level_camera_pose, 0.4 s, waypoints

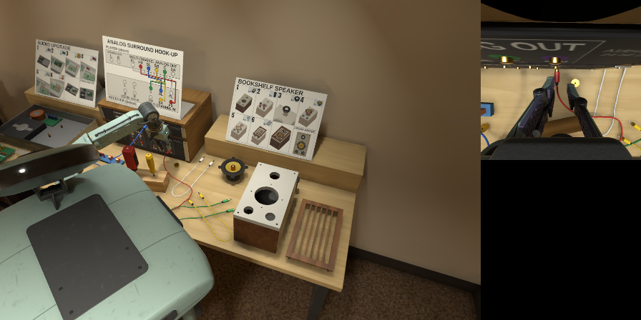R -350 1000 1165, 9 96 26, 94 0 -34, 22. Base. Camera 1921, 0 68 73, 100 -1 0
R413750541509596526594500466022 B500500500

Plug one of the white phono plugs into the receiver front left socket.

R434742530508596525591504459026
